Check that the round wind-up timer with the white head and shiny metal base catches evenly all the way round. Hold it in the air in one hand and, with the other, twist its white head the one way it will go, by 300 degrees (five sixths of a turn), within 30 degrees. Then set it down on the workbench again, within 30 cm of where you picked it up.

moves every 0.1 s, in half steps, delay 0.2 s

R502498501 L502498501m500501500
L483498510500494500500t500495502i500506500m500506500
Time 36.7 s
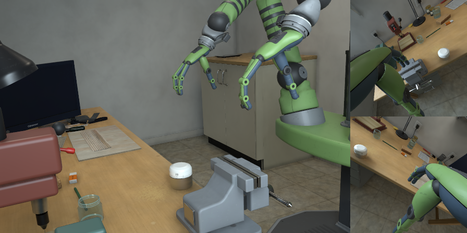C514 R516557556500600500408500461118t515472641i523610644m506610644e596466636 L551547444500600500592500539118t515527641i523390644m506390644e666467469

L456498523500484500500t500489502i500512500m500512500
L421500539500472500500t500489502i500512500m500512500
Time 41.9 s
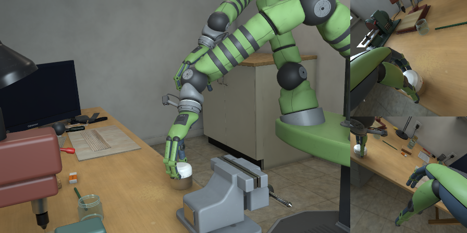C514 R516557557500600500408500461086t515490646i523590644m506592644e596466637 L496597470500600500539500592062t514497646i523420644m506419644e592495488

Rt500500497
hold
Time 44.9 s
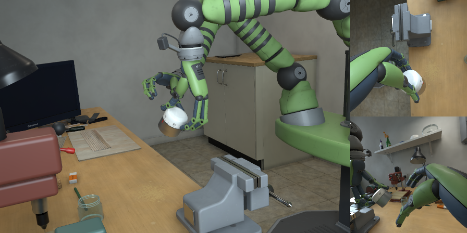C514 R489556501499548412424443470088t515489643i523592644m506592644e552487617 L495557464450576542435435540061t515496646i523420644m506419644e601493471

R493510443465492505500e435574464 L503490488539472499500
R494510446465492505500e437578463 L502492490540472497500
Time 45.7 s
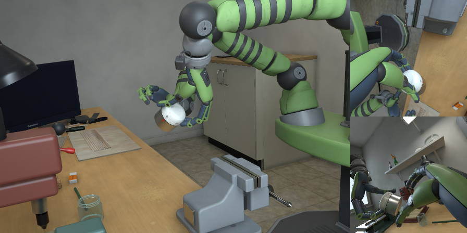C514 R487559481505515401429431486088t515489643i523592644m506592644e534510604 L494554461437558552427433487061t515496646i523420644m505420645e601500460

R504506434 L500498496525482487500t501476502
R503506445 L501498498517488490500
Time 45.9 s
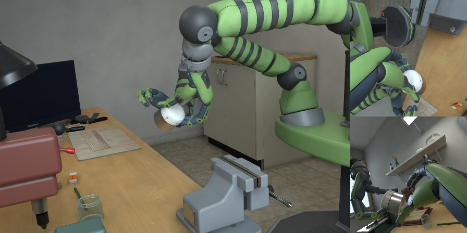C514 R488559475506513401429430487088t515489643i523592644m506592644e533513599 L494554461436556553426438476061t515496646i523420644m505420645e600503458

R504504454
R504502469
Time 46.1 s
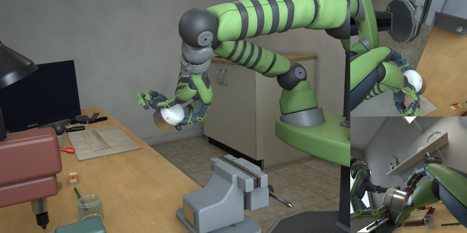C514 R488560469506513401429430487088t515489643i523592644m506592644e533515596 L494554460436555554424443468061t515496646i523420644m505420645e599505457

R504498486499500502500
hold
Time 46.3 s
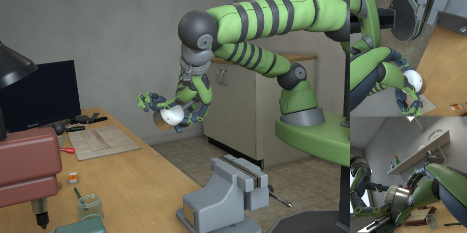C514 R488560467506513401429430487088t515489643i523592644m506592644e533516593 L494554460436554554424443467061t515496646i523420644m505420645e598506457

R502498501
hold
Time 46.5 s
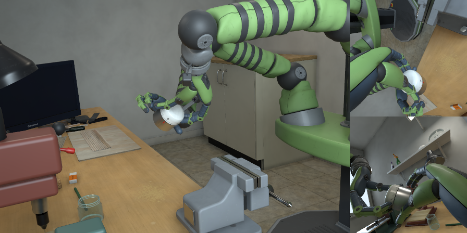C514 R488560466506513401430430487088t515489642i523592644m506592644e533516593 L494554460436554554424443467061t515497646i523420644m505420645e598506457

hold
hold
Rt500501501
R504496502 L502498505
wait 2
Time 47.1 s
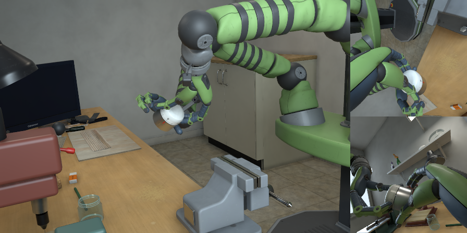C514 R488560466506513401430430487088t515489643i523592644m506592644e533516593 L494554460436555554424443467061t515497646i523420644m505420645e598506457

Lt500476502m501511497
hold
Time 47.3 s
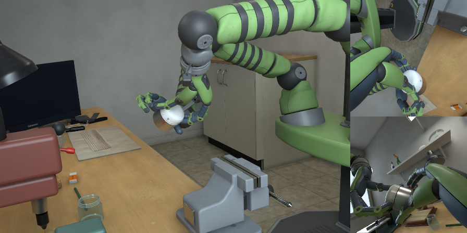C514 R488560466506513401430430487088t515489643i523592644m506592644e533516593 L494554461436555554424443467061t515497646i523420644m505420645e598505457

hold
Rt500499500i500495500m500495500
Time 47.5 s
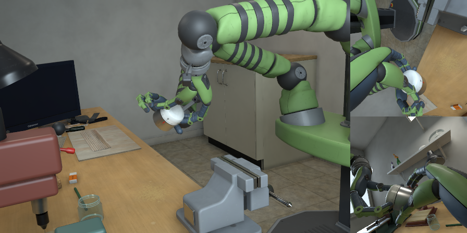C514 R488560466506513401430430487088t515489643i523592644m506592644e533516593 L494554461436555554424443467062t514497646i523420644m506420645e598505457

L501498503
Ri500495500m500495500
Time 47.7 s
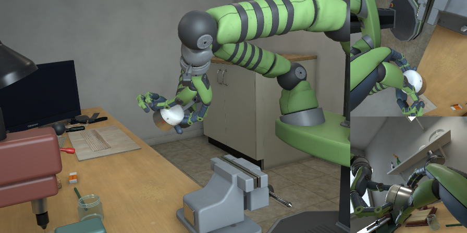C514 R488560466506513401430430487088t515489643i523592644m506592644e533516593 L494554461436555554424443467062t514497646i523420644m506420645e598505457

Rt500499500i500495500m500495500
Ri500495500m500495500
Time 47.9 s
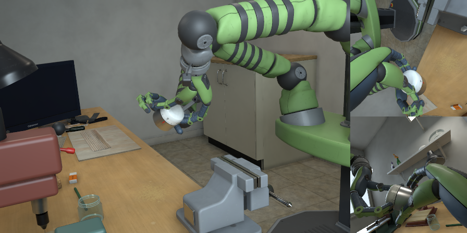C514 R488560466506513401430430487084t515488643i523587644m506588644e533516593 L493554461436555554424443467062t514497646i523420644m506420645e598506457

Ri500495500m500495500
Ri500495500m500495500
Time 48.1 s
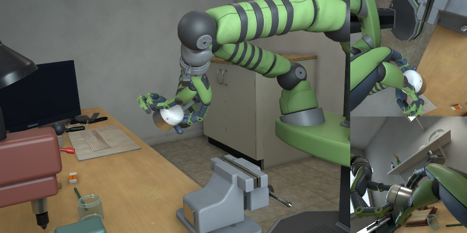C514 R488560466506513401430430487081t515488643i523584644m506584644e533516593 L493554461436555554424443467062t514497646i523420644m506420645e598506457

Ri500495500m500495500
Ri500495500m500495500
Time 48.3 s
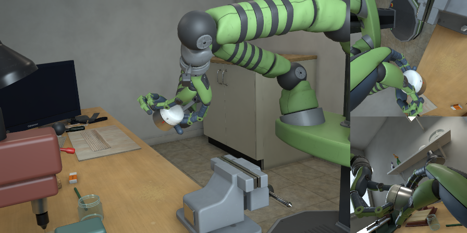C514 R488560466506513401430430487079t515488643i523582644m506582644e533516593 L493554461436555554424443467062t514497646i523420644m506420645e598506457

Ri500495500m500495500
Ri500499500m500495500 Lt502477502i498520496
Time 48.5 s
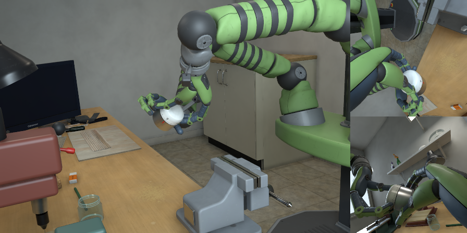C514 R488560466506513401430430487076t515488643i523578644m506579644e533516593 L493554461436555554424443467062t514497646i523420644m506420645e598506457

Ri500501500m500495500
Rt500505501i500496499m500498499
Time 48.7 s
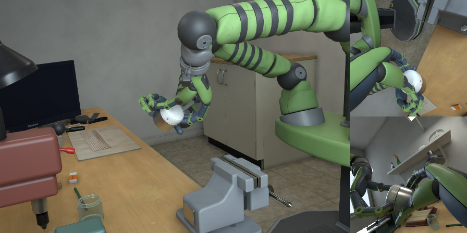C514 R488560466506513401430430487073t515488643i523577644m506575644e533516593 L493554461436555554424443468062t514497646i523420644m506420645e598506457

Rt500516504i499488498m500495498
Rt500527506i499482496m500492497
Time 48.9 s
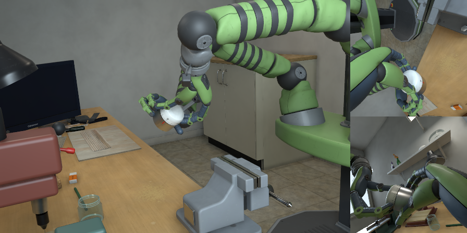C514 R488560466506513401430430487072t515488643i523577644m506575644e533516593 L493554461436555554424443468062t515497646i523420644m506420645e598506457

Rt500527505i498481495m500490496
Ri498480495m500489496
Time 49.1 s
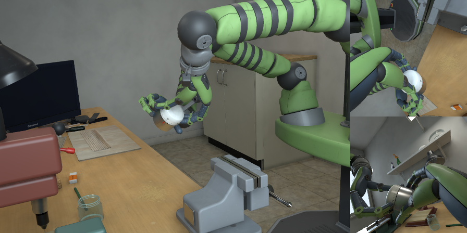C514 R488560466506513401430430487066t515494646i523575644m506575644e533516593 L493554461436555554424443467062t515497646i523420644m506420645e598506457

Rm500488496 L501498503497502501500
L503498503486512512500
L503496503473524523500
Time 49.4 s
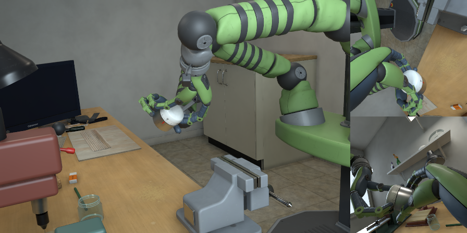C514 R488560466506513401430430487066t515494645i523575644m506575644e533516593 L493554461436555554424443468062t515497646i523420644m506420645e598506457

L503496503456536538500e533450514
L502496505444546546500
